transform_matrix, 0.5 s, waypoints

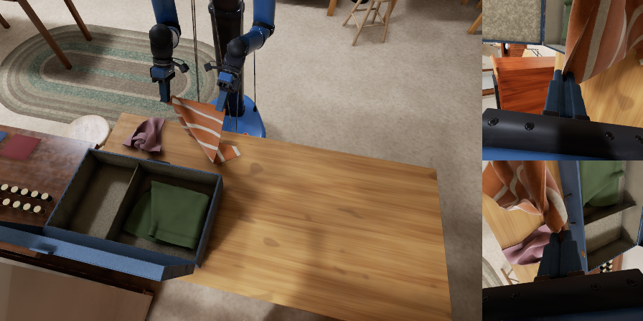R 532 -58 330, 46 2 -89, 89 3 46, 5. L 531 159 330, 84 -10 -53, -53 6 -85, 3. Base. Camera 1170 414 1170, -46 -13 -88, -25 97 -1
right matrix: -0.037 0.887 0.461 0.532 0.999 0.033 0.016 -0.058 -0.001 0.461 -0.887 0.330; gripper: 0.005
left matrix: -0.112 -0.527 0.842 0.531 -0.994 0.058 -0.096 0.159 0.002 -0.848 -0.530 0.330; gripper: 0.003
base: 0.000 0.000 0.000

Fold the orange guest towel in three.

right matrix: -0.036 0.885 0.464 0.533 0.999 0.033 0.016 -0.058 -0.001 0.464 -0.886 0.351; gripper: 0.000
left matrix: -0.111 -0.529 0.841 0.531 -0.994 0.057 -0.095 0.160 0.003 -0.847 -0.532 0.351; gripper: 0.000
